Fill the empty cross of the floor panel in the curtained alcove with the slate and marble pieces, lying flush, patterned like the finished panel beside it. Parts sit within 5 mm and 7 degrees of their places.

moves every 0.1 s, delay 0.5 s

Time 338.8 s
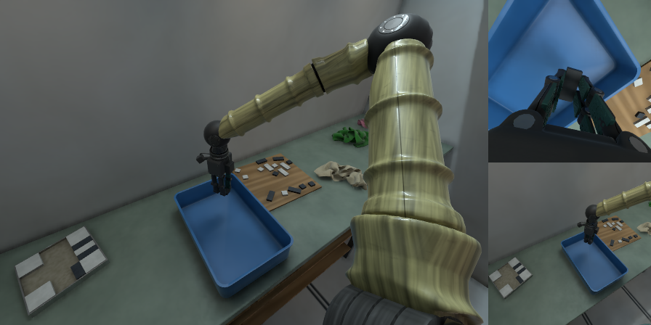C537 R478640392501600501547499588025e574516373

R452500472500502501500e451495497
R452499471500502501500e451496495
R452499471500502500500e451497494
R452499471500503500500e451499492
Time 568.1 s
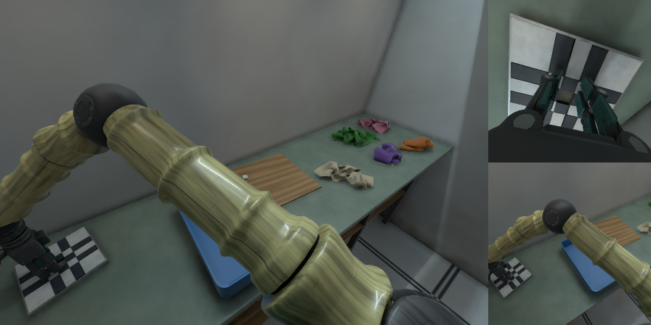C537 R348668333500600500424500564035e446541336

R524464517500504500500e526470513
R532467523500504500500
R536472526500504500500
R539477529500504499500
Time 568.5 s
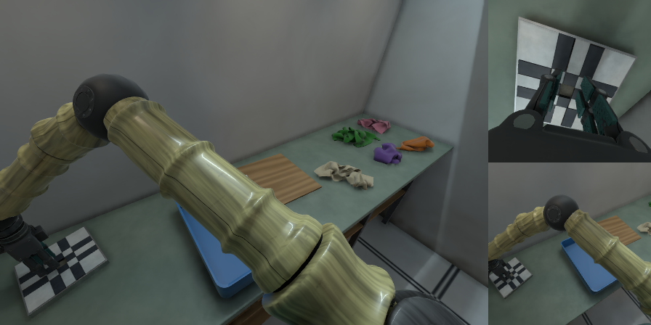C537 R349662334500600500424500565035e448537337

R541482529499504499500
R542486531499504499500e537481519
R543488532500504499500e537484519
R542490531500504500500
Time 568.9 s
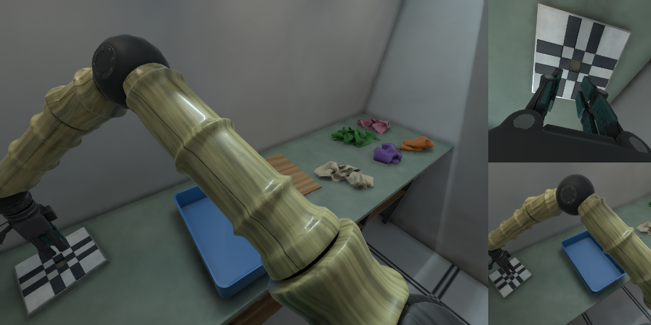C537 R362646344499600501429499570035e462520342

R543492531500504500500
R543493532500504499500
R543494531500504499500
R542495532500504499500e536493514
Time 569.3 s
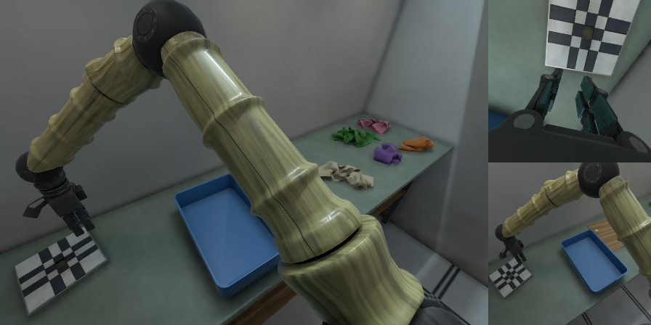C537 R380639357500600500433500574035e478511350

R543497531500504499500e537495514
R543498532500505500500e536495512
R543498532500505500500e535495511
R543498531500504499500e535497511
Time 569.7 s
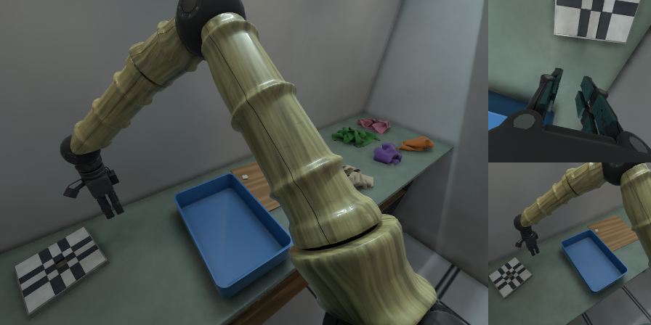C537 R399636371499600500438500578035e494505356

R543499531500504499500e535499510
R543499532500504500500e535500508
R543500532500504500500e535500508
R543500531501504499500e534501508
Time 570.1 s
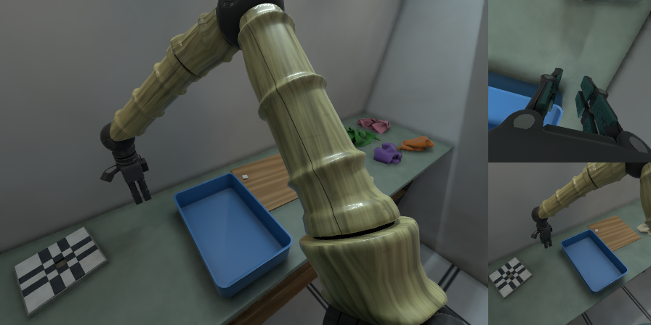C537 R415635383499600500443500582035e507504361

R543499531501504499500
R543500532500504499500
R543499532500504500500
R543500531500504500500
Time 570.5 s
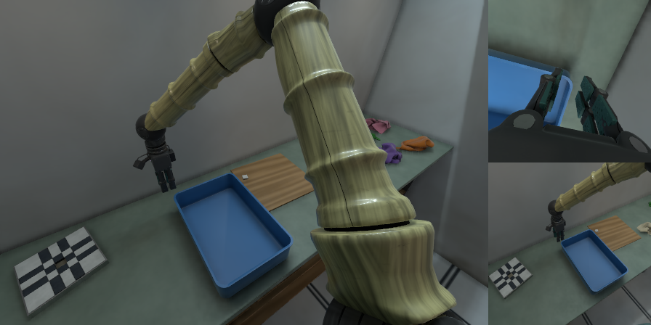C537 R437635399499600499448500585035e527503366

R544500531500504499500e533506504
R543499531500504499500e532508504
R542500531501504500500e530508503
R542500531501504500500e529507502
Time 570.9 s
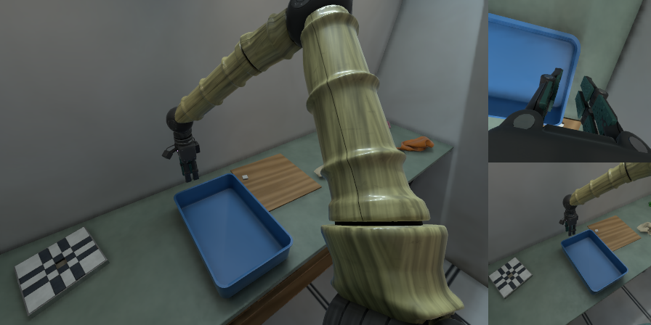C537 R453635411500600500453500588035e538504369

R543500531500504499500e528509503
R542502531500504499500e526510503
R542507530500504499500e523512503
R537517528501504499500e517516506
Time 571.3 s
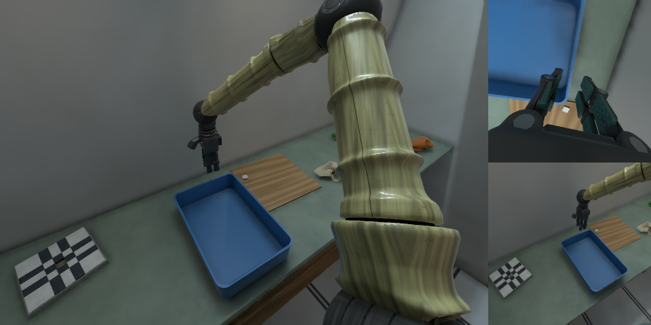C537 R474635426499600500459500591035e556508371

R531530523501504500500
R522541516500504500500
R514546510500504500500
R507544506501504500500
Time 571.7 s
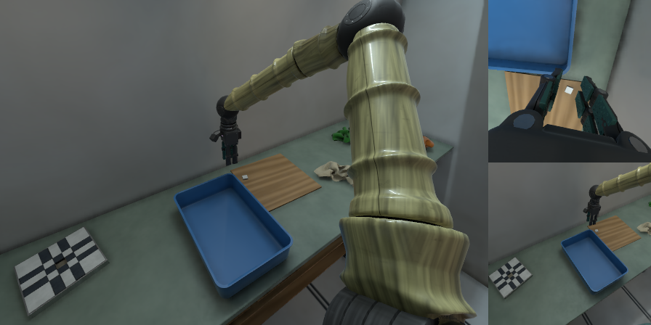C537 R493636440500600499464500593035e568513373

R503536502501503500500
R501527500501502500500
R500519499
R499511499500501500500
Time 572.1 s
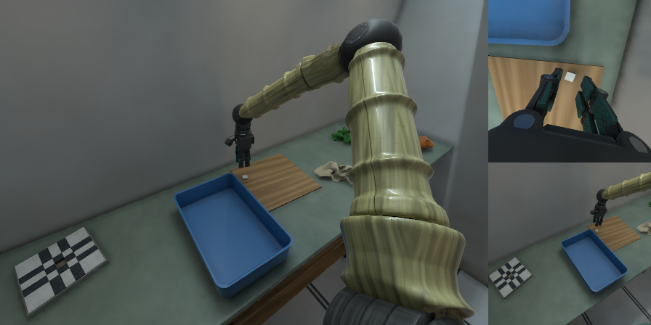C537 R503650447500600499469501595035e571520376

R499506499e499505502
R499502500e501503501
Re501501500
hold
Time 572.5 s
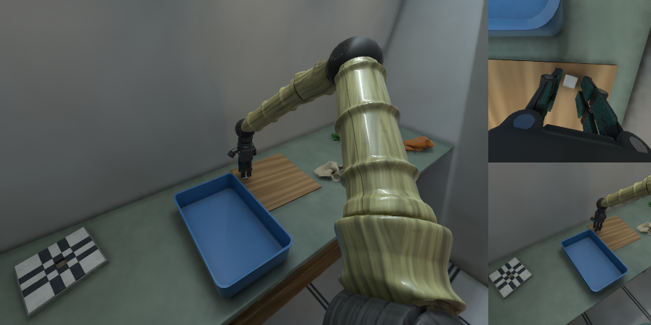C537 R505666449500600500473500596035e567529381

hold
hold
hold
R500503500
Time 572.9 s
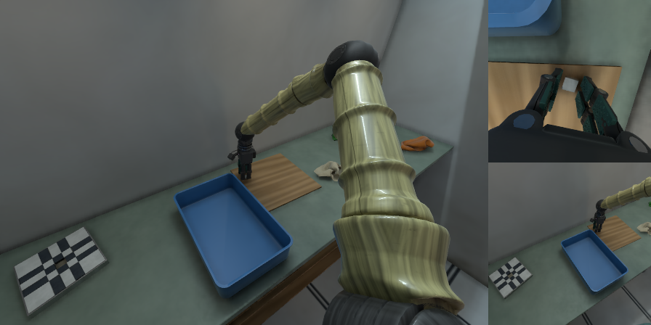C537 R505667449500600500474500597035e566530382

R501506500501501500500
R501507500
R500506500
R499504500
hold
R500500499
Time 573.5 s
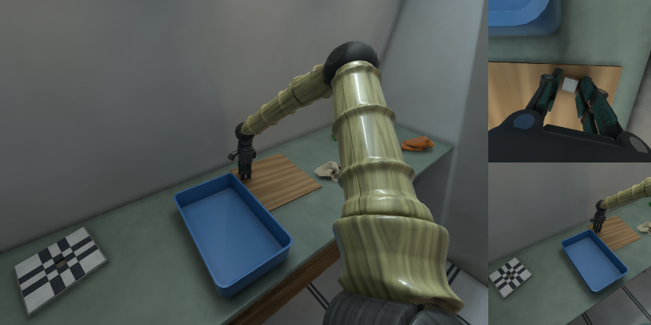C537 R505669449500600500475500597035e566531382

R500500499500500500485
hold
hold
hold
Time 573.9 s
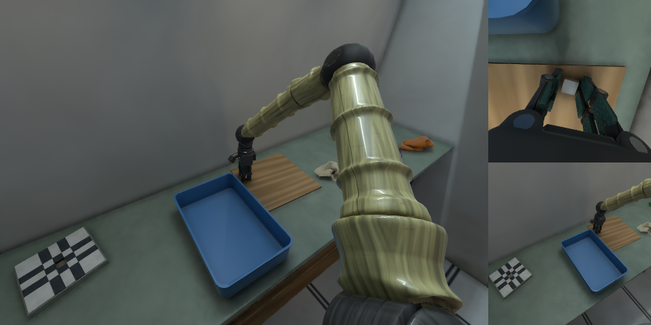C537 R505671449500600500475500597035e565532383

hold
R500500500500500500494
hold
hold
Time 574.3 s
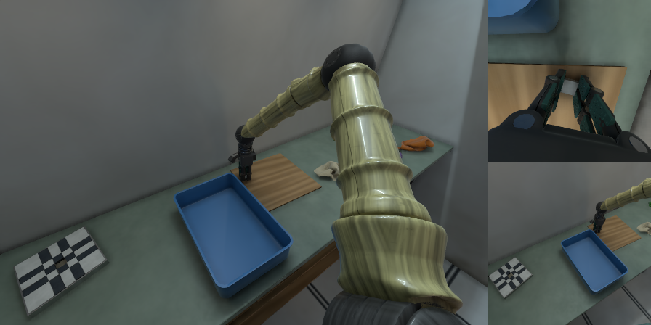C537 R505671449500600500475500597025e565532383

R500493499
R500486499
R499475499500499500500
R497466498500498499500e509485492
R494455496500496499500e511479488
R491448493500496500500
R485448488499496500500
R477453482499495499500
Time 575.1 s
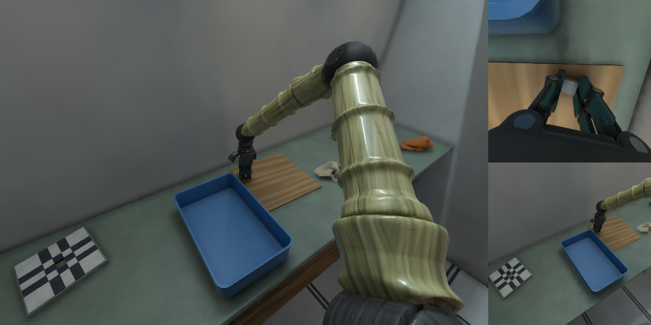C537 R505667449500600500475500597025e567529381

R467467476500495499500
R459480471500496500500e482483494
R455492468499496500500e477489497
R454497467499495500500e472491498
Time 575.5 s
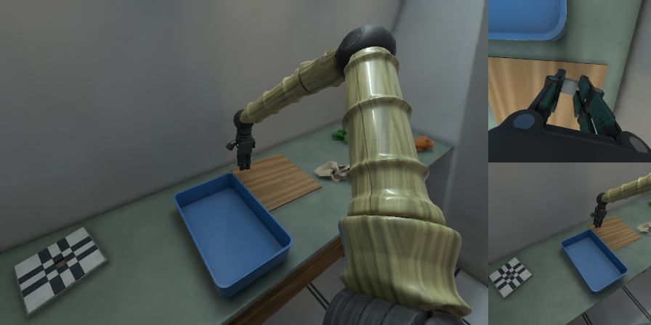C537 R502647447500600501470499595025e571518375

R454500467500495500500e470492498
R454500466500496501500
R454500466500496501500
R454500467500495500500
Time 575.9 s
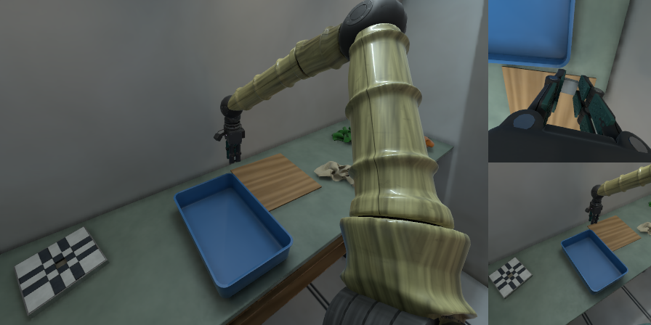C537 R490635438500600501464499593025e566511372

R453499467499495500500
R454499466499496501500e468497496
R455499467500496501500e468498496
R455500467500495500500e465499495
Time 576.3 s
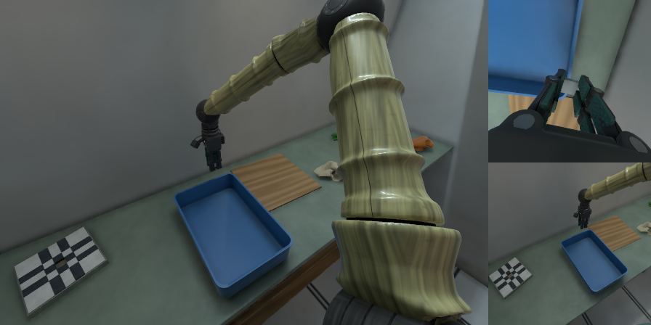C537 R468635422500600500457500590025e549506370

R454500467500495500500
R454500467500496501500
R454500466500496501500
R455500467500496500500
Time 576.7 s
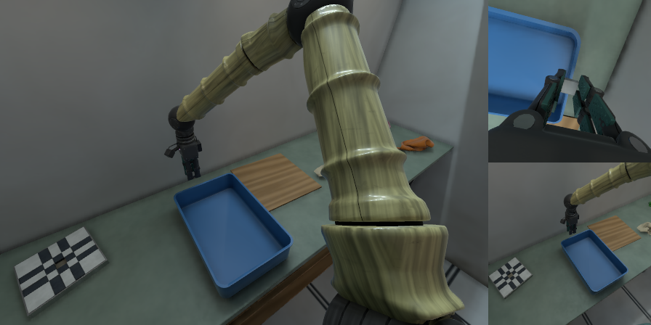C537 R448635407500600500451500587025e533504368

R454501467499496500500e465505492
R454502467499495501500e466507492
R455503467500495501500e465507490
R455503467500496501500e463508488
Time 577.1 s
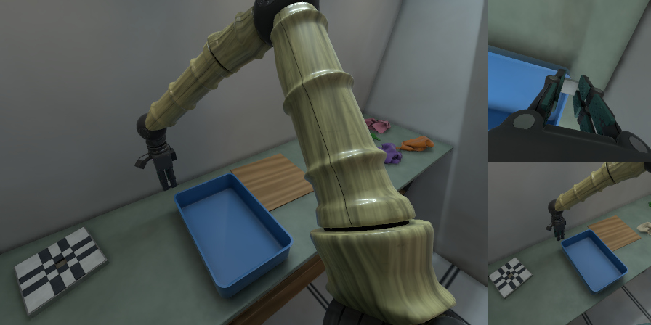C537 R428635393500600500445500584025e516503364

R455504467500496500500e463510487
R455506467500495500500
R454508467500495501500
R455510467500496501500
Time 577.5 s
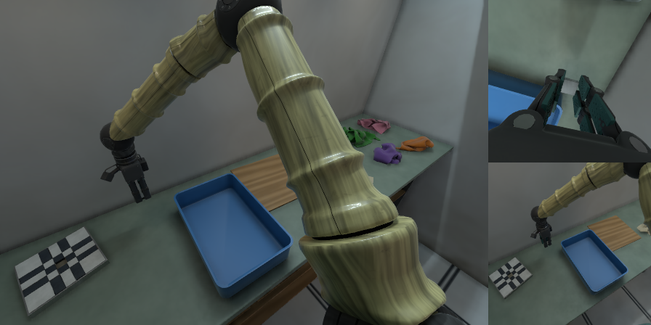C537 R408636379500600500439500580025e500506359

R456512467500496501500
R457515468500496500500e463521485
R457519470500495500500e463525485
R459524472500495501500e464527484
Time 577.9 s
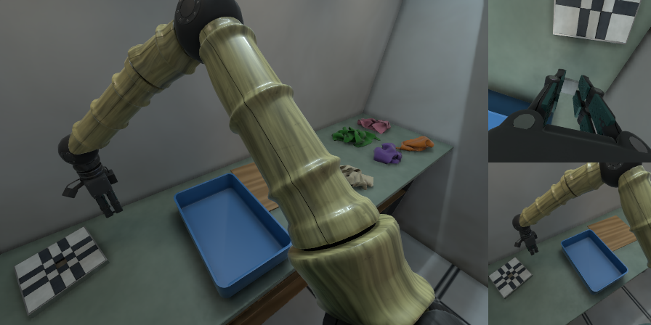C537 R391637366501600500435501576025e487509355

R465529474500496501500e468529486
R471531478501496501500e471530488
R480531486501497501500
R489529492500498501500
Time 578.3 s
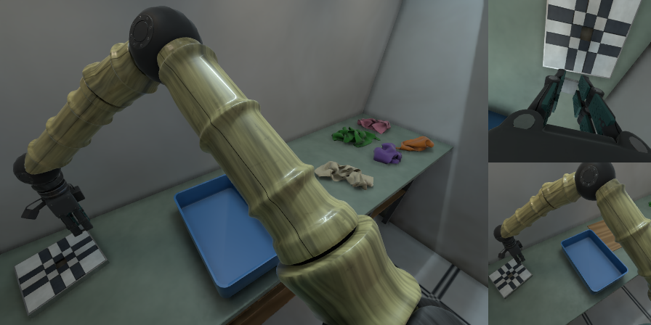C537 R369644350501600500430501571025e466520346

R495522497500498501500
R498515499
R500510500500499500500
R501505500
